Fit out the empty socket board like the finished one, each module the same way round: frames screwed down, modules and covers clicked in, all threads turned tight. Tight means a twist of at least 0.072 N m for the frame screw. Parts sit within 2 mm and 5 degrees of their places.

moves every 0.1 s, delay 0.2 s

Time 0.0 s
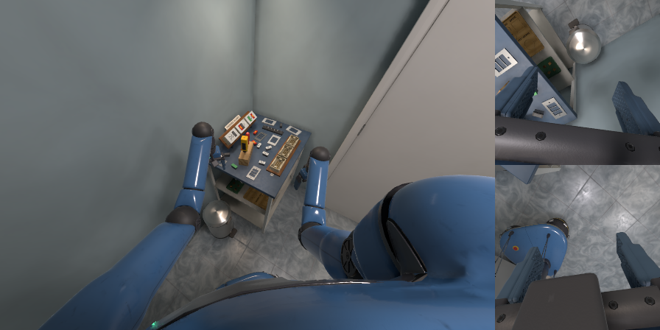C551 R574684364500600500596500528094e555647290 L458657370500600500404500472094e450623294

hold
R496501494
R489502485
R482504474
R476506465
R472507460
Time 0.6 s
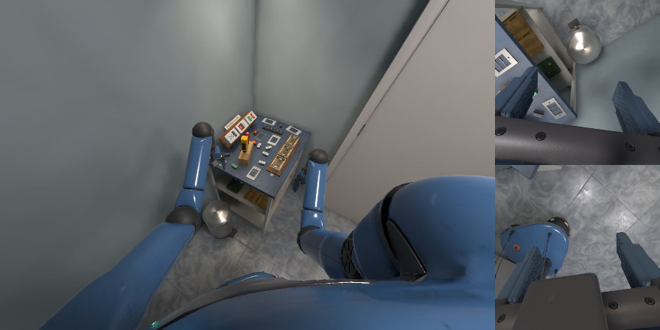C551 R570685358500600500596500528094e553650283 L458658370500600500404500472094e450623294

R471507458
R471506458 L500499499
R471506459
R471505459
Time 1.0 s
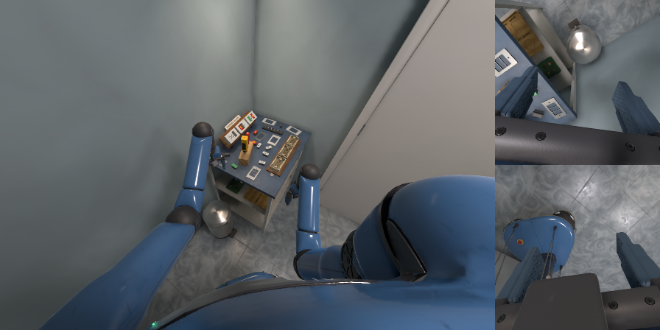C551 R557688340500600500596499528094e548653265 L458657370500600500404500472094e451623295

R471503458
R471502458
R471501458
R472500459
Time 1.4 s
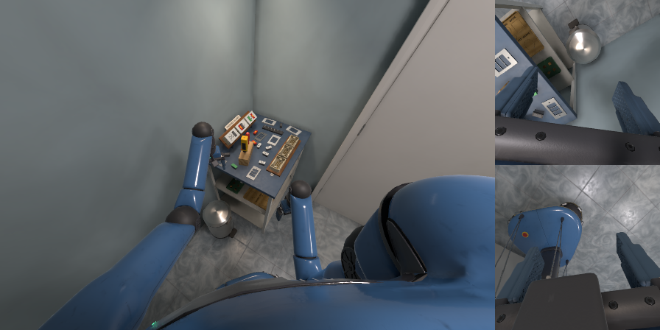C551 R544690322501600500596499528094e548653245 L458657370500600500404500472094e450623294

R473500462
R477500468
R483500476
R489500486
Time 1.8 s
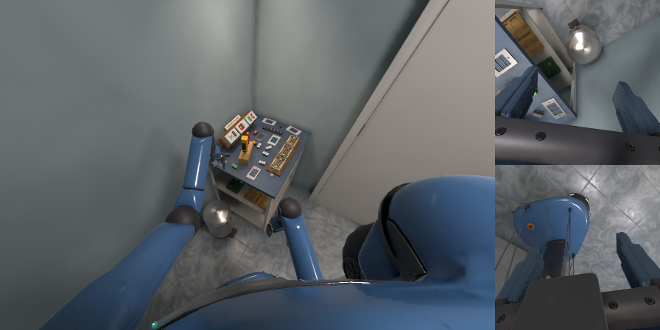C551 R533690306501600500596499528094e555650231 L458657370500600500404500472094e450623295

hold
R499501499
hold
hold
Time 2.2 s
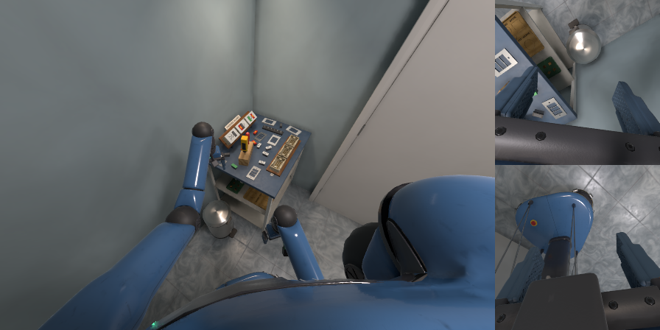C551 R530690302500600500596500528094e558649229 L458657370500600500404500472094e450623294

B500499501
B502495502
B504490503
B506485505
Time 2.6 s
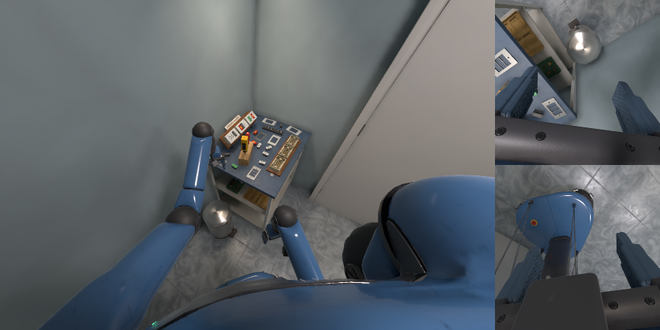C551 R530690302500600500596500528094e559649229 L458657370500600500404500472094e451623295

B507480507
R502500502 B509476509
B510471511
B512467512
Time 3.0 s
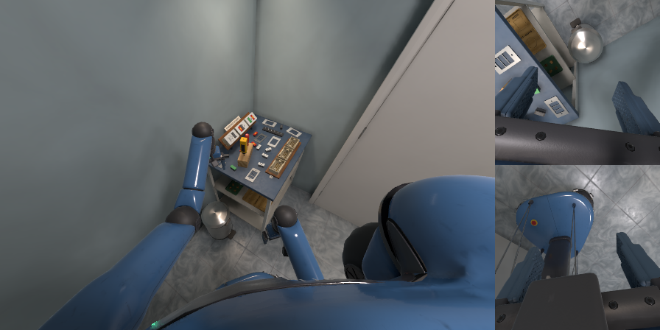C551 R530690302500600500596500528094e558649229 L458657370500600500404500472094e451623295

B514463513
B515460515
B517456517
B518452518
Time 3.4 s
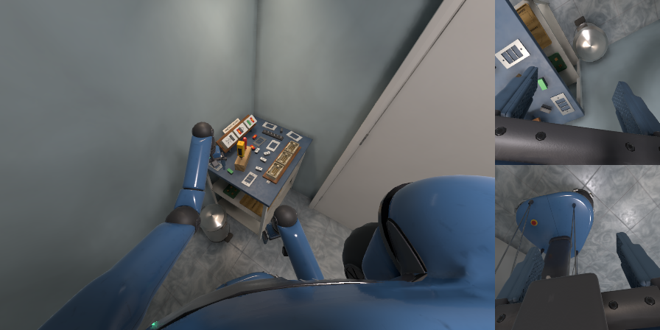C551 R530690302500600500596500528094e558649230 L458657370500600500404500472094e451623295

B520448519
B521445520
B522442521
B522441522
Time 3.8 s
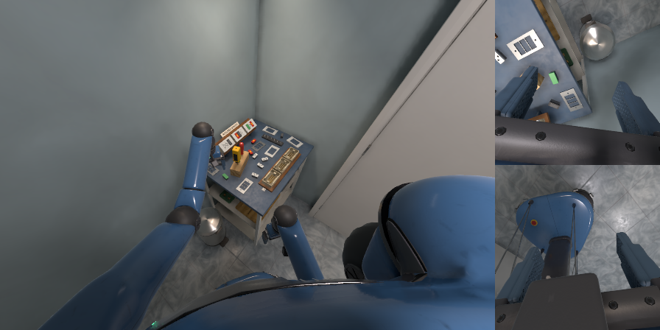C551 R530690302500600500596500528094e558649229 L458657370500600500404500472094e451623295

B523438523
B524436524
B525435524
B526433525
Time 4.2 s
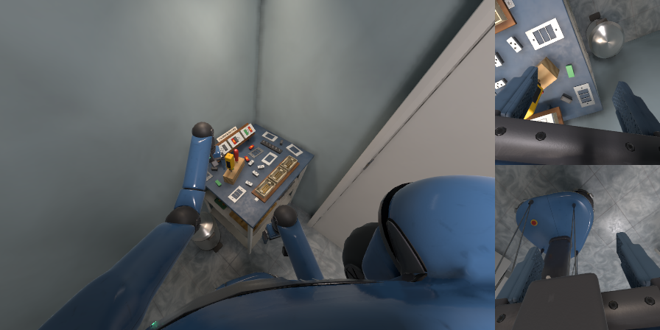C551 R530690302500600500596500528094e558649229 L458657370500600500404500472094e451623295

B526433525
B527432525
B527432525
B526432526
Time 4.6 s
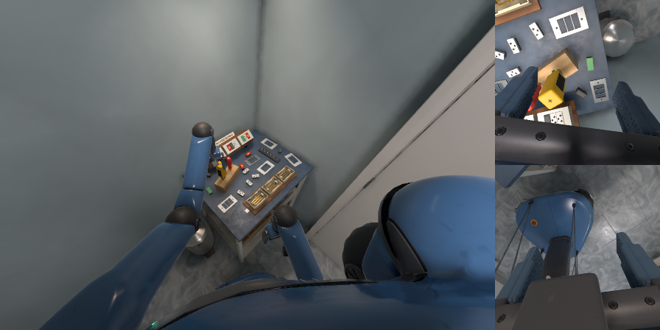C551 R530690302500600500596500528094e555649226 L458657370500600500404500472094e448623293

B526432526
B526433525
B525434524
B524435524
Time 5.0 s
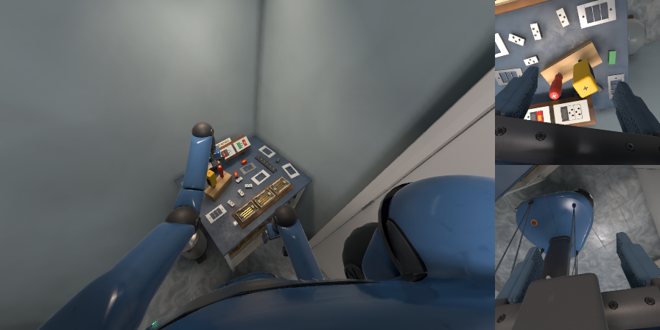C551 R530690302500600500596500528094e555649226 L458657370500600500404500472094e448623293

B524437523
B524439522
B522442522
B521445521
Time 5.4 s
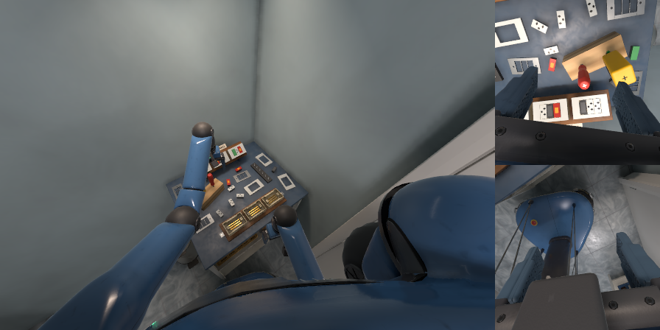C551 R530690302500600500596500528094e557649229 L458657370500600500404500472094e450623294

B520447520
B519450518
B517454517
B516458516
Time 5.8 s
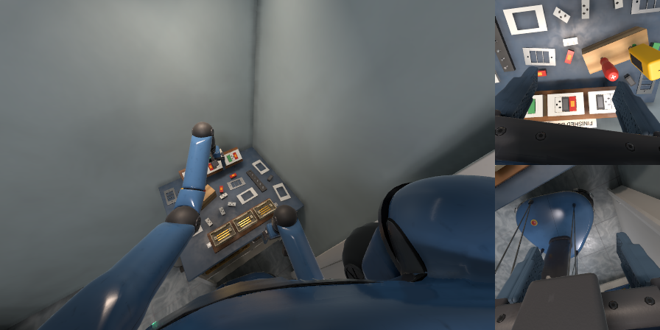C551 R530690302500600500596500528094e558649229 L458657370500600500404500472094e450623294

B514461514
B513465513
B511469511
B510474510
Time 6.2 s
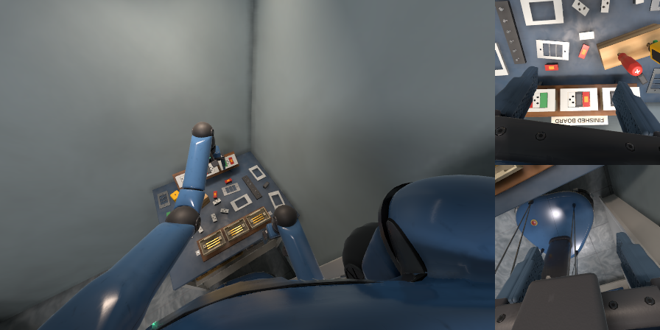C551 R530690302500600500596500528094e557649229 L458657370500600500404500472094e450623294

B508479508
B506484506
B504488504
B502493503
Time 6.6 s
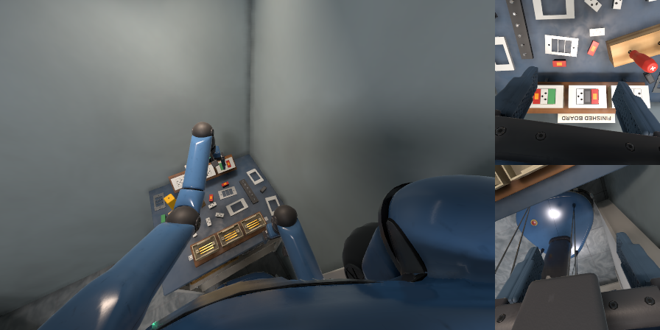C551 R530690302500600500596500528094e557649228 L458657370500600500404500472094e450623294

hold
hold
hold
hold
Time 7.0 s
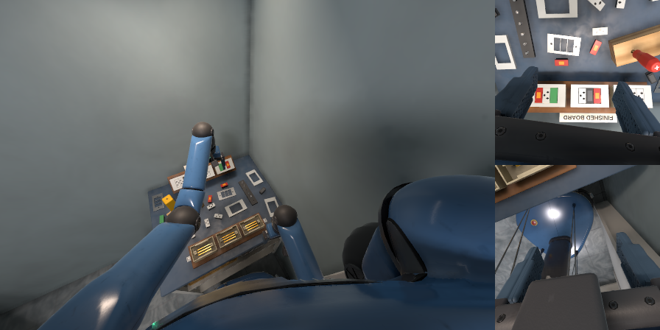C551 R530690302500600500596500528094e558649229 L458657370500600500404500472094e450623294

hold
hold
L490502500501500500476
L476505499502499501500
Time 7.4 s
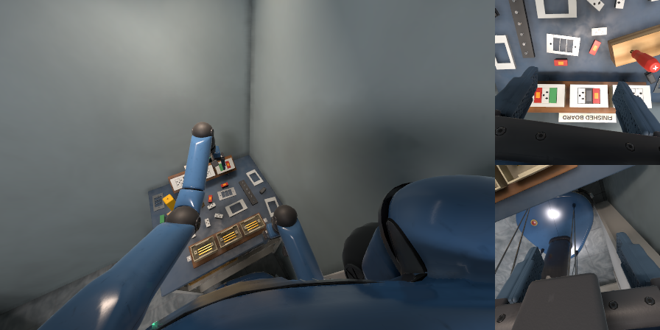C551 R530690302500600500596500528094e558649229 L458657370500600500404500472094e450623294

L463507499502498501500
L454509499503498501500
L450510499504498501500
L450511499504498501500
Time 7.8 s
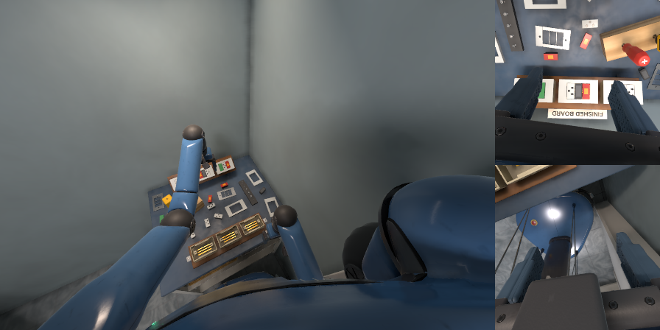C551 R530690302500600500596500528094e558649229 L443660370499600504405500470070e444626292

L451510500504498501500
L451510499504498502500
L451510499503498502500
L450510499503498502500
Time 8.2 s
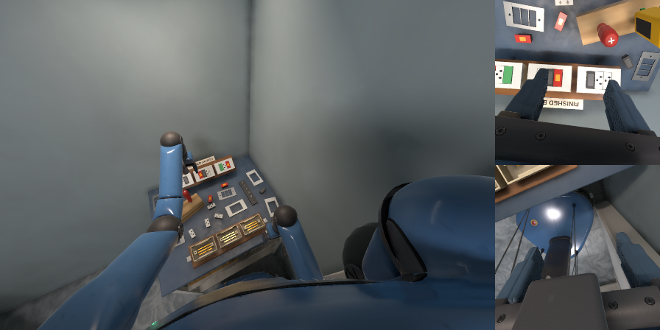C551 R530690302500600500596500528094e558649229 L424665370498600509405501467070e437629289

L449509500504498502500
L450510499504498502500
L450510499504498502500
L451510499504498501500
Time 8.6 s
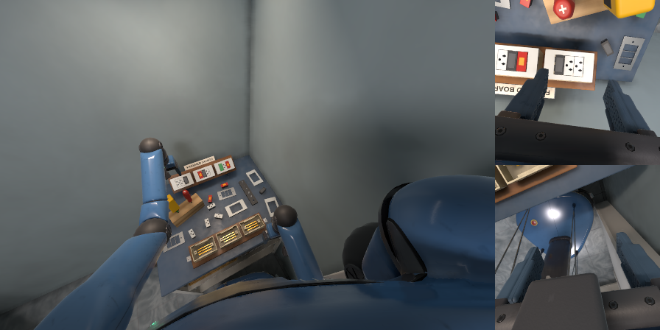C551 R530690302500600500596500528094e558649229 L399670370494599514407500464070e425629287

L451509499504498501500
L451509499504498502500
L452509500504498502500
L456509499503498502500
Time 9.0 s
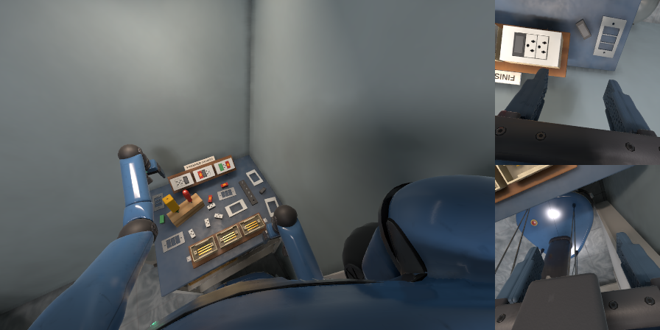C551 R530690302500600500596500528094e558649229 L377674369492598520408500462070e415626286

L466506499502499502500
L477504500502499501500
L488502500
L496500500
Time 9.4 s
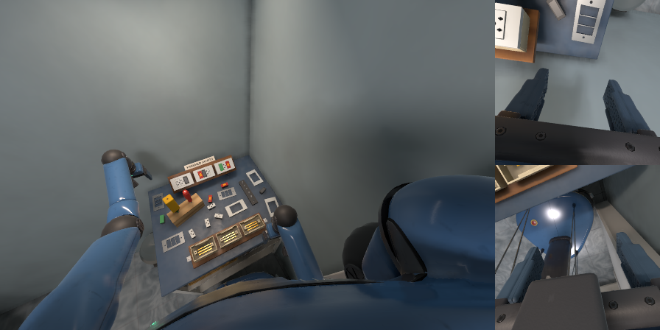C551 R530690302500600500596500528094e558649229 L361678369490597523408500460070e408621287

L500499500
hold
L500500500
hold
L500500500
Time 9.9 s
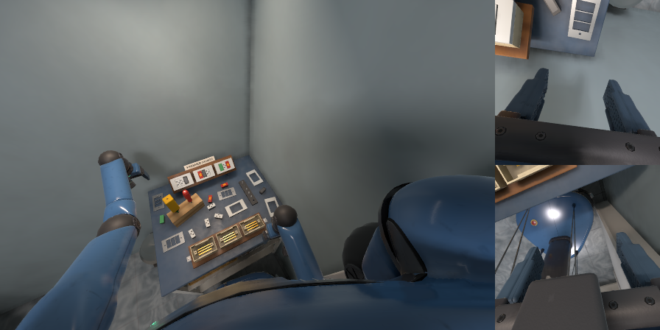C551 R530690302500600500596500528094e558649229 L360678369490597524409500459070e407621287

R500503500e500503500 L500503500e501504499
R500508500e500509500 L500508500e501510500
R500514500e500515500 L501514500e501516500
R500519500e500519500 L500519500e501520500
R500524500e500520499 L500524500e500521500
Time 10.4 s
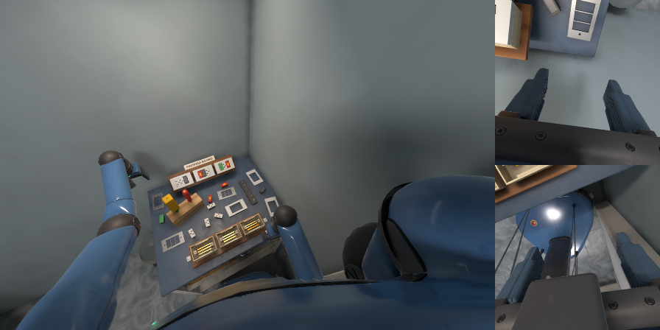C551 R530690302500600500596500528094e558650229 L360678369490597524409500459070e407622287

R500525500e500520499 L500525500e500521500
R500524500e500520499 L500523500e500521500
R500521500e500520499 L500521500e500521500
R500520499e500520499 L500520500e500521500
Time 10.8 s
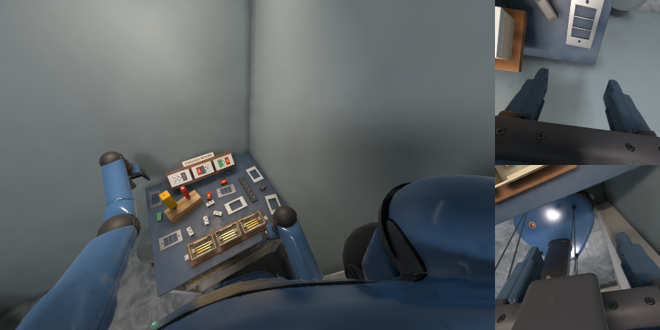C551 R530691302500600500596500528094e558650229 L360679369490597523409500459070e407622287

R500520499e500520500 L500520500e500521500
R500520500e500520500 L500520500e500521500
R500520500e500520500 L500520500e500521500
R500520500e500521500 L500519500e500521500
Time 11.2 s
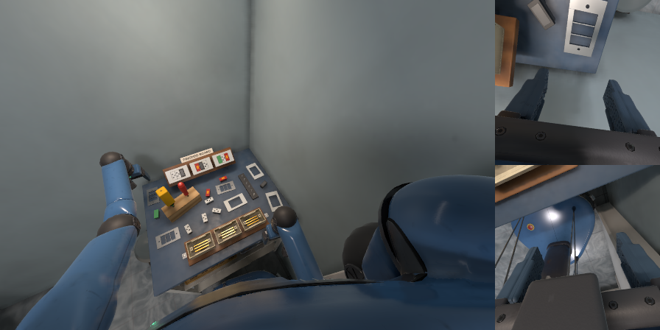C551 R530691302500600500596500528094e558650229 L360680369490597524409500459070e407622287

R500520500e500521500 L500520500e500522500
R500520500e500521500 L500520500e500522499
R500520500e500521500 L500520500e500522499
R500520500e500521500 L500520500e500522500
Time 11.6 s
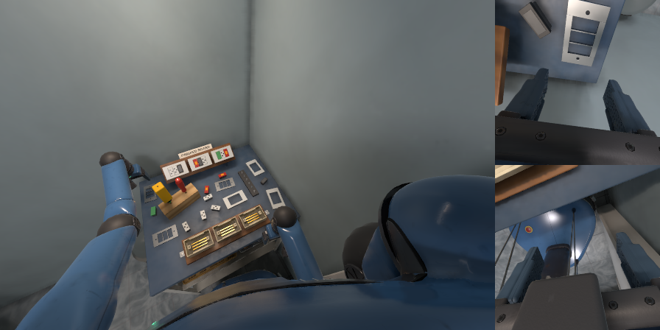C551 R530691302500600500596500528094e558650229 L360679369490597524409500459070e407622287

R500519500e499521501 L500519500e500522500
R500515500e499521501 L500515500e501522499
R500509500e499515501 L500509500e501515499
hold
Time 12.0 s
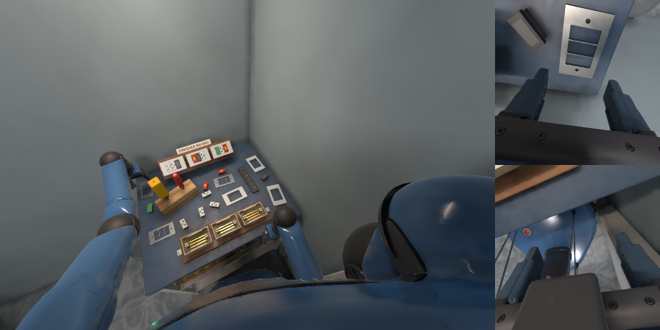C551 R530691302500600500596500528094e558648229 L360679369490597524409500459070e407621287

hold
hold
hold
hold
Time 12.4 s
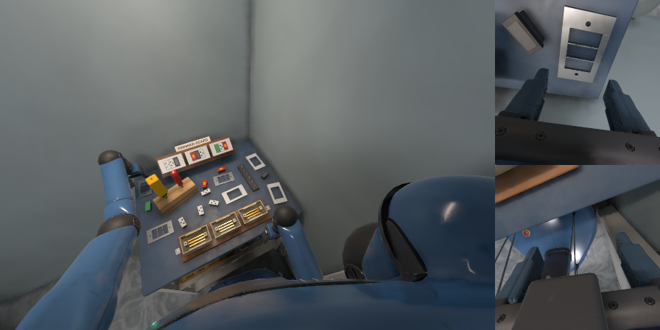C551 R530689302500600500596500528094e558649229 L360677369490597524409500459070e407621287

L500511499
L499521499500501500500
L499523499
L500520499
